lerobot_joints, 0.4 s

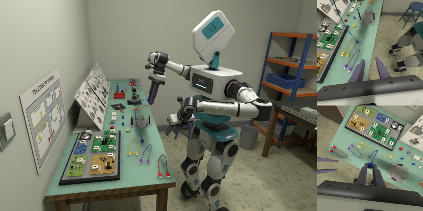R joints 114 18 -89 91 97 -94 74, 493 -40 1132, 27 0 -96, -2 -100 0, 20. L joints 95 58 -95 101 120 -67 -54, 465 161 1010, 0 -57 -82, -100 0 0, 42. Torso joints 387. Base. Camera 1017 1001 1565, -45 -81 -37, -88 48 2
{"right_j1.pos": 113.6, "right_j2.pos": 18.4, "right_j3.pos": -88.9, "right_j4.pos": 91.1, "right_j5.pos": 97.4, "right_j6.pos": -93.5, "right_j7.pos": 73.9, "right_grip.pos": 15, "left_j1.pos": 95.1, "left_j2.pos": 58.3, "left_j3.pos": -94.7, "left_j4.pos": 100.6, "left_j5.pos": 120.1, "left_j6.pos": -66.7, "left_j7.pos": -54.0, "left_grip.pos": 33, "t1.pos": 386.8, "forward.pos": 0.0, "left.pos": 0.0, "turn_left.pos": 0.0}

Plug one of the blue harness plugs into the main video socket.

{"right_j1.pos": 113.9, "right_j2.pos": 28.8, "right_j3.pos": -83.5, "right_j4.pos": 99.7, "right_j5.pos": 95.4, "right_j6.pos": -89.4, "right_j7.pos": 53.0, "right_grip.pos": 0, "left_j1.pos": 94.5, "left_j2.pos": 53.7, "left_j3.pos": -97.0, "left_j4.pos": 98.8, "left_j5.pos": 119.1, "left_j6.pos": -62.7, "left_j7.pos": -52.7, "left_grip.pos": 33, "t1.pos": 387.3, "forward.pos": 0.0, "left.pos": 0.0, "turn_left.pos": 0.0}
